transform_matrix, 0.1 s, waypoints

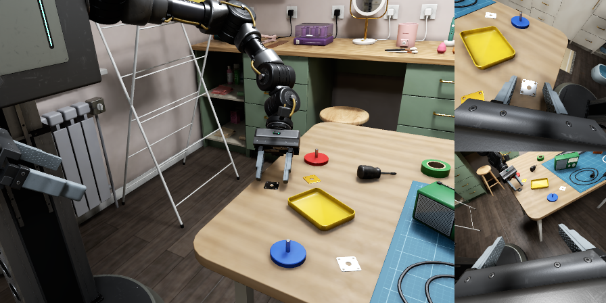R 435 -91 221, 18 74 -64, 98 -22 2, 110. L 487 360 23, 33 -73 -60, -91 -41 0, 54. Camera 903 -269 454, -60 68 -43, 77 64 -6
right matrix: 0.123 0.975 0.184 0.435 0.632 -0.220 0.743 -0.091 0.765 0.025 -0.643 0.221; gripper: 0.110
left matrix: 0.250 -0.911 0.329 0.487 -0.545 -0.413 -0.729 0.360 0.800 0.003 -0.600 0.023; gripper: 0.054

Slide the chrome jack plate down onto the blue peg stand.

left matrix: 0.246 -0.914 0.323 0.487 -0.548 -0.406 -0.731 0.356 0.799 0.003 -0.601 0.014
